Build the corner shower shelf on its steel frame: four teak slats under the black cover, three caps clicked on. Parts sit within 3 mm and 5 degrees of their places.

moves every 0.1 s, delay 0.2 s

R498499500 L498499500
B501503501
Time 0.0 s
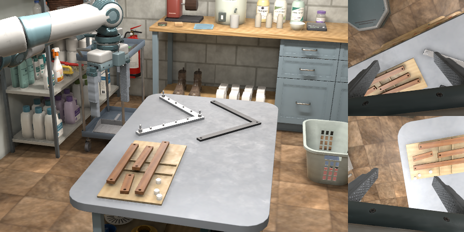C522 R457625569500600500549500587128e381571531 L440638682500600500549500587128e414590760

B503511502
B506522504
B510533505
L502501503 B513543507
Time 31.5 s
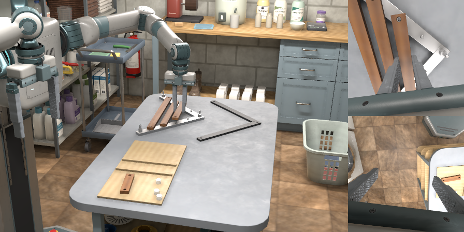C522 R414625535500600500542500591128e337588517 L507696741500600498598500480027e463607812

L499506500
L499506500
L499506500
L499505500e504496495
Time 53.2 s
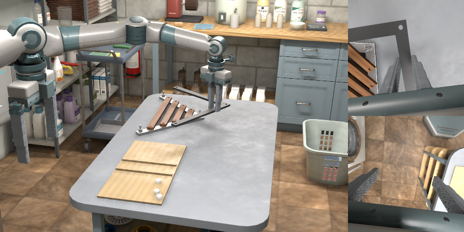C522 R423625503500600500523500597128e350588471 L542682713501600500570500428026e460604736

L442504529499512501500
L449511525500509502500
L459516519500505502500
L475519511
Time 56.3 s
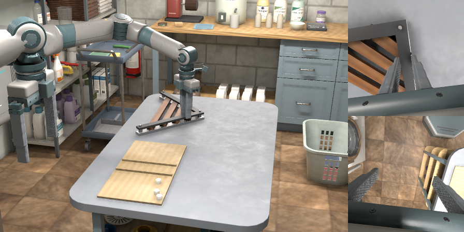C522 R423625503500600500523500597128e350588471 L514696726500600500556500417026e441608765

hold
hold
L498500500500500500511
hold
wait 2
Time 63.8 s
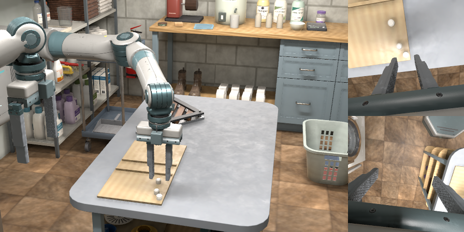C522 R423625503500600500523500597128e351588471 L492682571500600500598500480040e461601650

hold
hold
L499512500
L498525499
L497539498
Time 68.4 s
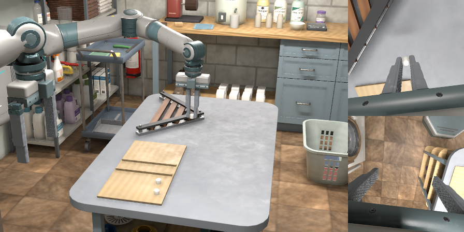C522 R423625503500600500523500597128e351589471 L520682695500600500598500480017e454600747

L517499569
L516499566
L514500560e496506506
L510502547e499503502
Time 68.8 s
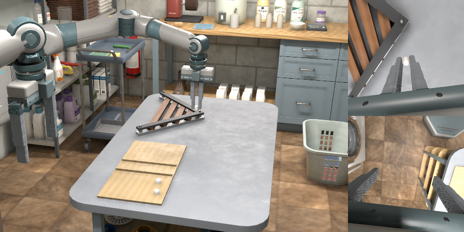C522 R423625503500600500523500597128e351589471 L526682718500600499598500480017e449601754

L506507529
L502509513
hold
hold
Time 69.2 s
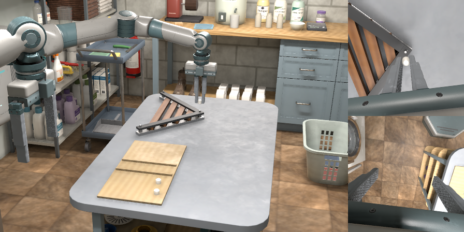C522 R423625504500600500523500597128e351588471 L529683735500600499598500480017e447603757

hold
hold
hold
hold
L499499499
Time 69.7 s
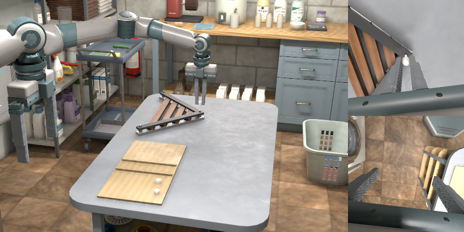C522 R423625503500600500523500597128e351588471 L530685736500600500598500480017e447604757

L499499498
hold
hold
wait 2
L499503502
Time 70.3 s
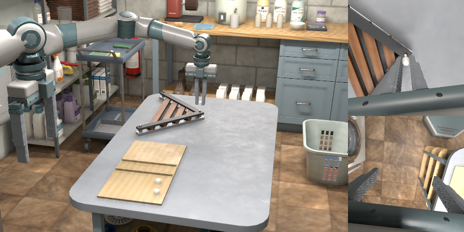C522 R423625503500600500523500597128e351588471 L530685736500600500598500480017e448604756

L499507503
L499511503
L499512502
L499511501
L499509500
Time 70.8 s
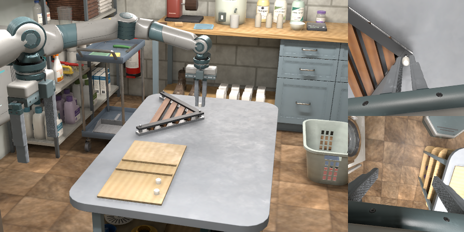C522 R423625503500600500523500597128e351588471 L530688737500600500598500480017e448605756

L498508500
L498507500
L499506500
L499505500
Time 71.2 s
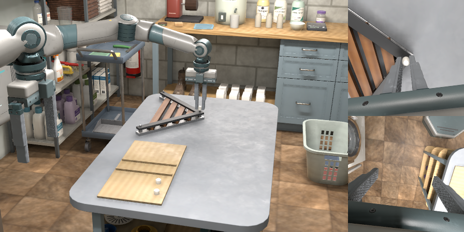C522 R423625503500600500523500597128e351588471 L530691737500600500598500480017e448607756

hold
L499501500
hold
hold
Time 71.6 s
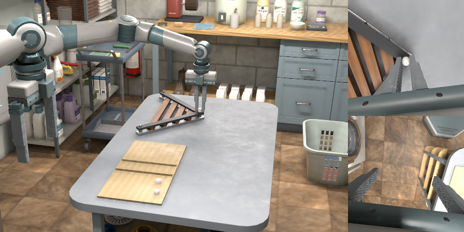C522 R423625503500600500523500597128e351588471 L530693737500600500598500480017e448608756

L499504500
L499508500
L499511500
L499513500
L499514501
hold
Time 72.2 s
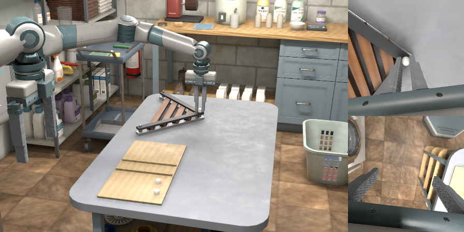C522 R422625503500600500523500597128e351588471 L530693737501600500598499480017e448608756

hold
L498511501
hold
hold
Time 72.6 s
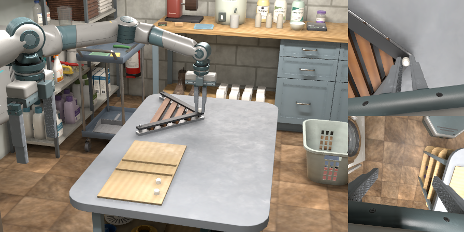C522 R423625503500600500523500597128e351588471 L530694737500600500598500480018e449609755

hold
L499505501
L499500501
L499499501
L499499501500500500510
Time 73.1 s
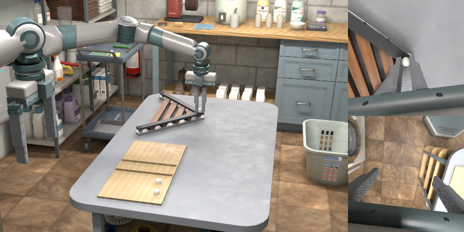C522 R423625503500600500523500597128e351588471 L530694737500600500598500480017e449609755

L499499500500500499508
L498499500
hold
L498497500
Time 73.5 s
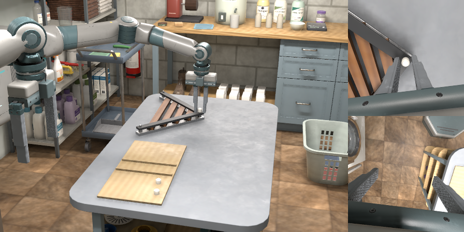C522 R423625503500600500523500597128e351589471 L530695737500600500598500480025e448609756

L499489500
L499481500e503491497
L499480500e501490498
L498486500500500500493e503494497
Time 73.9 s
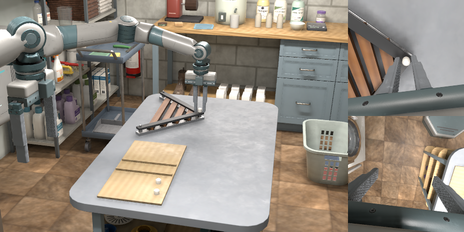C522 R423625503500600500523500597128e350588471 L530693737501600500598500480025e448608756

L498494501e502497497
L499500501500500500477
L499503501
L500505500
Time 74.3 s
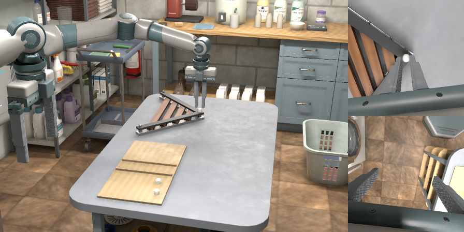C522 R423625503500600500523500597128e351589471 L529689737500600500598500480004e447605757

L499508500
L499511500
L499513500
L498517500
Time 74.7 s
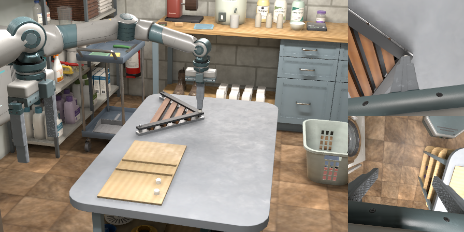C522 R423625503500600500523500597128e351589471 L530690737501600500598499480000e448606756

L498518500
hold
hold
L499508500
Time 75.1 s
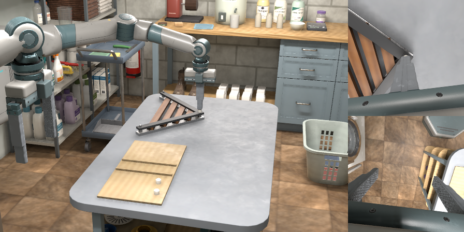C522 R422625503500600500523500597128e351588471 L530691737502600500598498480000e448607756

L498498500
L498486497
L496475490499500501510
L490471472499500500507e501484498
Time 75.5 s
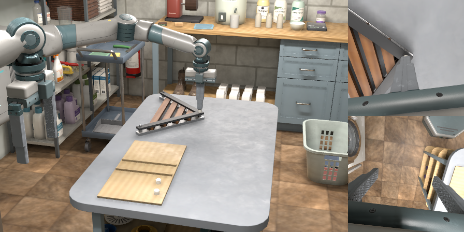C522 R423625503500600500523500597128e351589471 L530691737500600501598500480000e448607756

L484476453500500500509e503486494
L480486438e507489489
L480494432e510491484
L480498431
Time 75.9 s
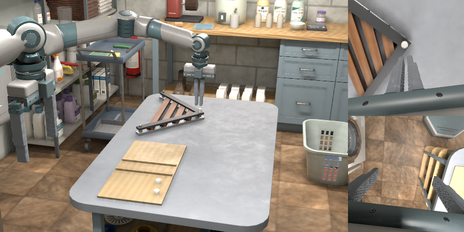C522 R423625503500600500523500597128e350589471 L527683727500600500598500480008e447602757

L480500431499500500505
L480499431
L479499431499500500503e517496471
L480499431e518495467
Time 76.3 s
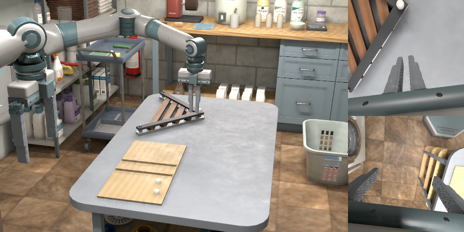C522 R423625503500600500523500597128e351588471 L521682704501600501598500480013e451600752

L480499431500500501503e518495464
L480499431e519497460
L480499431499500500503e518497459
L480500432499500500500e517497457
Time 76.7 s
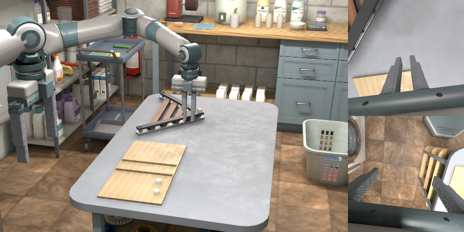C522 R423625503500600500523500597128e351588471 L515682680500600500598500480019e456598742

L480499432499500500503
L479499432
L479499431500500500503
L480499431e513501445
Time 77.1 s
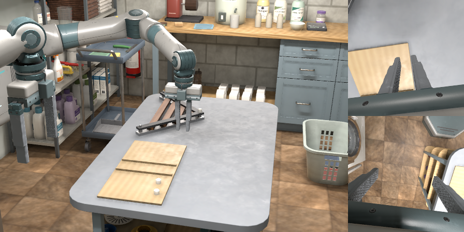C522 R423625503500600500523500597128e351589471 L510682657500600500598500480025e462596729

L480499431499500500503e511499443
L480500432e508499443
L479500433499500500503e506501441
L480500433e504504438
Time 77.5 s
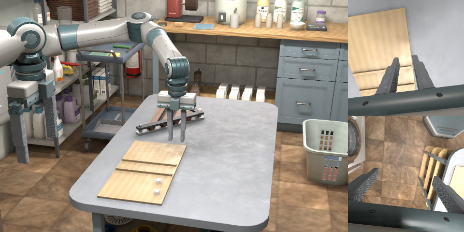C522 R423625503500600500523500597128e351589471 L504682634500600500598500480031e467596711

L480499432e501505437
L480499432e498505436
L480499432500501500505e494506435
L480502432e491509434
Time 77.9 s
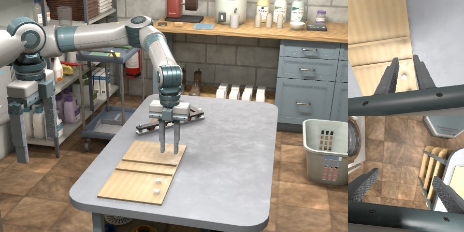C522 R423625503500600500523500597128e351589471 L498682611500600500598500480034e469596692

L481506434e488513435
L483515443e487517442
L486523455
L491525472
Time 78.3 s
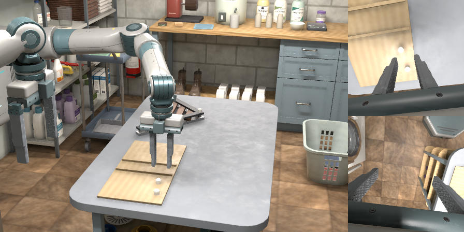C522 R423625503500600500523500597128e351588471 L491684585500600501598501479039e466600665

L495522486
L498514496
hold
hold
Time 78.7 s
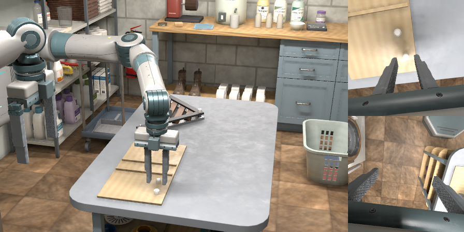C522 R423625503500600500523500597128e351589471 L489691578500600501598500479039e464604657

hold
hold
hold
L499499502
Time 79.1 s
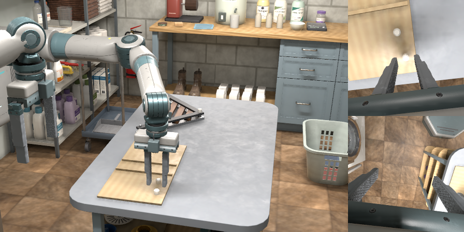C522 R423625503500600500523500597128e351589471 L489692578500600501598500479039e464606657

hold
hold
L499499502
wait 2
L499508501
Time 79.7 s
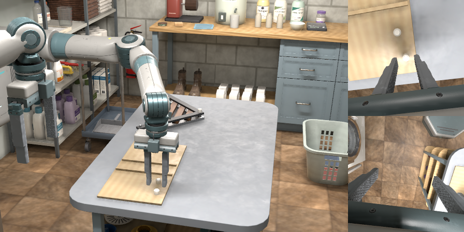C522 R423625503500600500523500597128e351589471 L489693578500600500598500479039e464606657

L499516500499499500500
L499521500
L499518501
L499511501
hold
